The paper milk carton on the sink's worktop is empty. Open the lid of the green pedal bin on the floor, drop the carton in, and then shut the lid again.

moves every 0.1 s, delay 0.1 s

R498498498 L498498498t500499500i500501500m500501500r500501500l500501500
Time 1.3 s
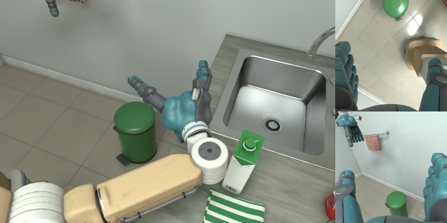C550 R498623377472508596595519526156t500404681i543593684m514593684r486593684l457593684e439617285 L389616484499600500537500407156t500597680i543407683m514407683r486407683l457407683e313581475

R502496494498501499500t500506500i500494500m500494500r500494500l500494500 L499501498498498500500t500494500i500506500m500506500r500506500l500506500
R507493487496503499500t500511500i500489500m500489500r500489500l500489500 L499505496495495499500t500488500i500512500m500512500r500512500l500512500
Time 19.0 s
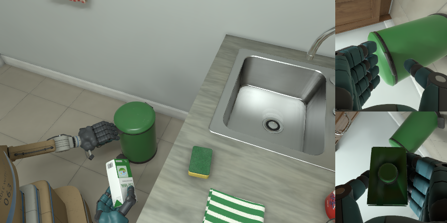C550 R448769359517525595423564497055t500453680i543534683m514534683r486534683l457534683e360748265 L420798459578542547454589497055t500542680i543461683m514461683r486461683l457461683e298744397

L522500520500501497500
L515490514499499498500
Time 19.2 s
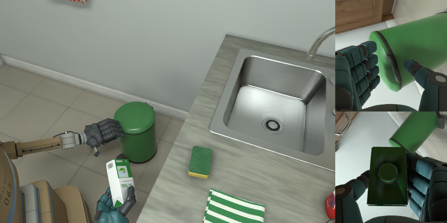C550 R448769359517525595423564497055t500453680i543534683m514534683r486534683l457534683e360748265 L426799465579540546457590497055t500542680i543461683m514461683r486461683l457461683e302746402

L508481508498497499500
L503474504497496501500
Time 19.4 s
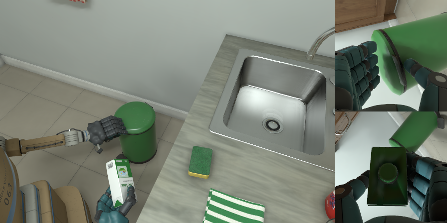C550 R448769359517525595423564497055t500453680i543534683m514534683r486534683l457534683e360748265 L427794466578541547457590494056t500542681i543461683m514461683r486461683l457461683e303746404

L501471503497496502500
L505467506497496502500
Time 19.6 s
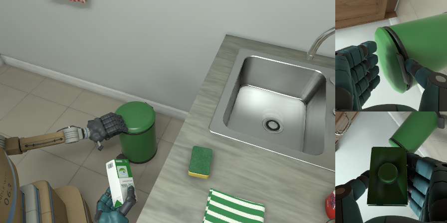C550 R448769359517525595423564497055t500453680i543534683m514534683r486534683l457534683e360748265 L428788467576543549456589490056t500543681i543461683m514461683r486461683l457461683e302745405

L509466510496496502500
L514463515496497503500
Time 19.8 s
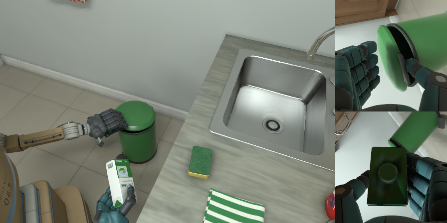C550 R448769359517525595423564497055t500453680i543534683m514534683r486534683l457534683e360748265 L429783469574545549455588487056t500543681i543461683m514461683r486461683l457461683e303745410

L517462519497497503500
L519460522497496503500
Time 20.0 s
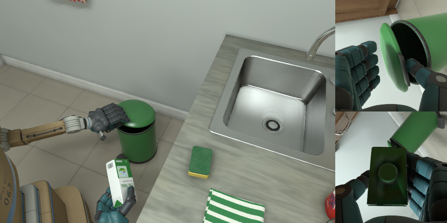C550 R448769359517525595423564497055t500453680i543534683m514534683r486534683l457534683e360748265 L433775473572549549453587483057t500543681i543461683m514461683r486461683l457461683e306744418

L521459523497495504500
L523460524497496504500t500499499
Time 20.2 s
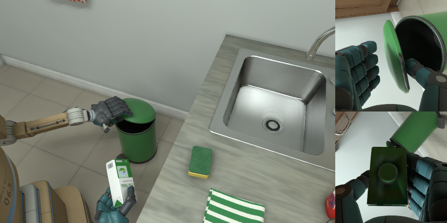C550 R448769359517525595423564497055t500453680i543534683m514534683r486534683l457534683e360748265 L438766479568553550450584478057t500543681i543461683m514461683r486461683l457461683e312742427

L525463527497496504500
L527466529497496504500t500498499
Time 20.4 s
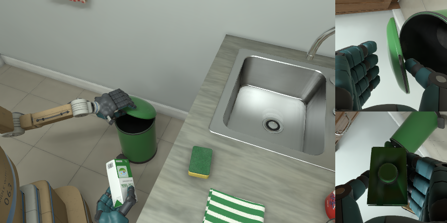C550 R448769359517525595423564497055t500453680i543534683m514534683r486534683l457534683e360748265 L444759485565557550448582475057t500543680i543461683m514461683r486461683l457461683e319739437

L528468530497496504500
L529472531497496504500
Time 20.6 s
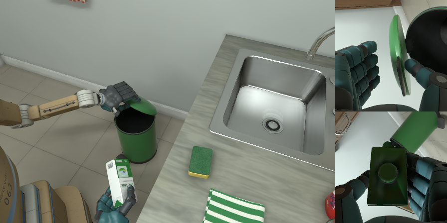C550 R448769359517525595423564497055t500453680i543534683m514534683r486534683l457534683e360748265 L448754490563559551447580472056t500543680i543461683m514461683r486461683l457461683e328734446

L530476532497496503500
L531480532497497503500t500499500
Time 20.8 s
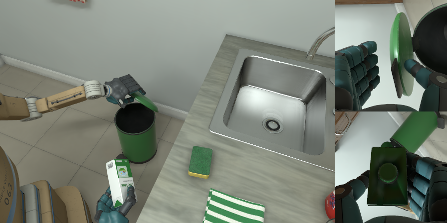C550 R448769359517525595423564497055t500453680i543534683m514534683r486534683l457534683e360748265 L455750497559562551446578468056t500542680i543461683m514461683r486461683l457461683e338730451

L530484532497497503500
L527488529497497503500t500499501
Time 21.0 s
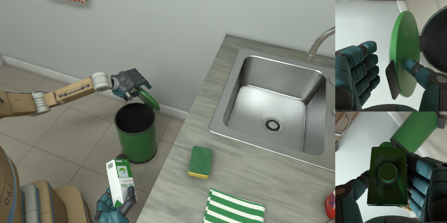C550 R448769359517525595423564497055t500453680i543534683m514534683r486534683l457534683e360748265 L462746504557565550444575465056t500542680i543461683m514461683r486461683l457461683e347726455

L523492525497497502500
L518494519
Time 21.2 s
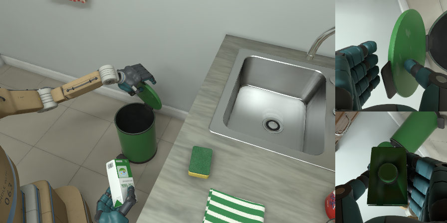C550 R448769359517525595423564497055t500453680i543534683m514534683r486534683l457534683e360748265 L468745511554568550443573461055t500542680i543461683m514461683r486461683l457461683e355722457

L512496513500499500500
L506497506
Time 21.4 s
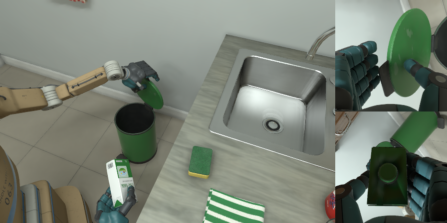C550 R448769359517525595423564497055t500453680i543534683m514534683r486534683l457534683e360748265 L471745513553569550443572460055t500542681i543461683m514461683r486461683l457461683e359720457

L501498501500500500500
Lt500501500
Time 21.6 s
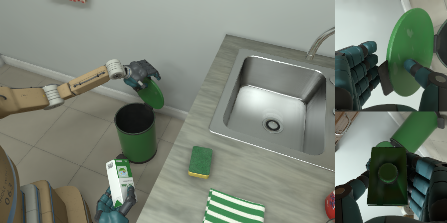C550 R448769359517525595423564497055t500453680i543534683m514534683r486534683l457534683e360748265 L471745514553569549443572460055t500542681i543461683m514461683r486461683l457461683e360720457

L499498499
L499497498t500503500i500498500m500498500r500498500l500498500
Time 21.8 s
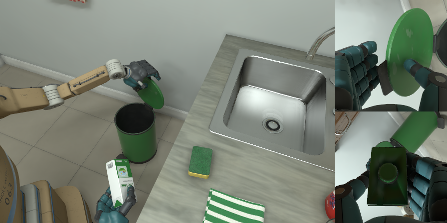C550 R448769359517525595423564497055t500453680i543534683m514534683r486534683l457534683e360748265 L471745514553569549443572460056t500542681i543461683m514461683r486461683l457461683e360720457

L499492494500501499500t500508500i500492500m500492500r500492500l500492500
L497485489499502499500t500514500i500487500m500487500r500487500l500487500
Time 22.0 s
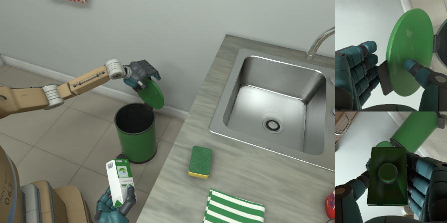C550 R448769359517525595423564497055t500453680i543534683m514534683r486534683l457534683e360748265 L471743512554569549443573461063t500545681i543456683m514456683r486456683l457456683e359720457

L496475483499504499500t500518500i500483500m500483500r500483500l500483500
L496469477498505498500t500515500i500486500m500486500r500486500l500486500
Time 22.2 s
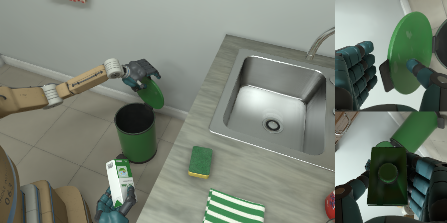C550 R448769359517525595423564497055t500453680i543534683m514534683r486534683l457534683e360748265 L470738508556568546443573462083t500555681i543446684m514446684r486446684l457446684e357719459

L495467471497507498500
L494471466496508499500
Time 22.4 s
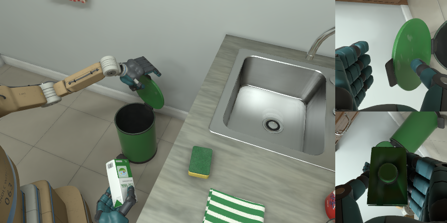C550 R448769359517525595423564497055t500453680i543534683m514534683r486534683l457534683e360748265 L469731501560568542442573464093t500560681i543441683m514441683r486441683l457441683e355717461

L491483459495511500500i500499500m500499500r500499500l500499500
L489496454494513500500
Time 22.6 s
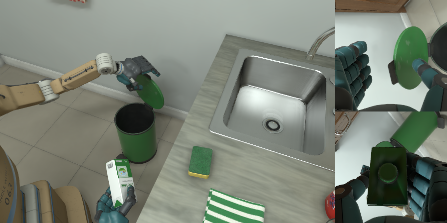C550 R448769359517525595423564497055t500453680i543534683m514534683r486534683l457534683e360748265 L467729495562569537440572465095t500561681i543441683m514441683r486441683l457441683e352716463

L486503452493514500500
L486506451493514500500
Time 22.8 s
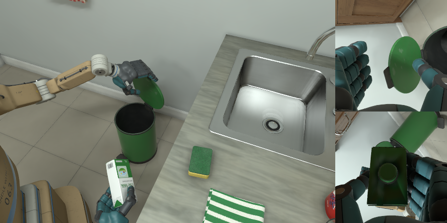C550 R448769359517525595423564497055t500453680i543534683m514534683r486534683l457534683e360748265 L464730484565571527437571468095t500562681i543441683m514441683r486441683l457441683e347717463

L485507451493514500500
L485507452492514500500
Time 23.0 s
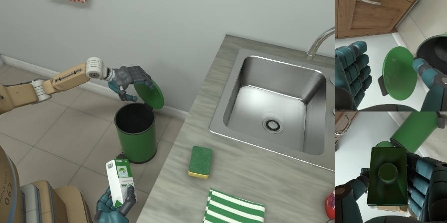C550 R448769359517525595423564497055t500453680i543534683m514534683r486534683l457534683e360748265 L461732474568572518434569471095t500562681i543441683m514441683r486441683l457441683e342718463

L484507452492514500500
L484507452492513500500
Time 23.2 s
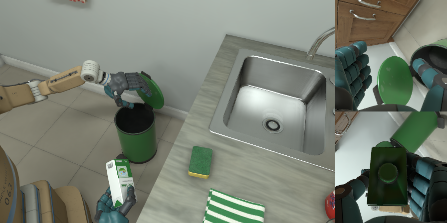C550 R448769359517525595423564497055t500453680i543534683m514534683r486534683l457534683e360748265 L457734461569572505431568475095t500562681i543441683m514441683r486441683l457441683e337718463

L483508452493513501500
L483508453493514501500
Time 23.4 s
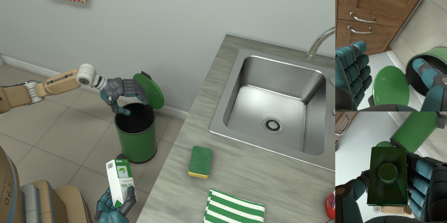C550 R448769359517525595423564497055t500453680i543534683m514534683r486534683l457534683e360748265 L453736451569573495428566479095t500562681i543441683m514441683r486441683l457441683e334720462

L482507453492514500500
L480507453492514500500
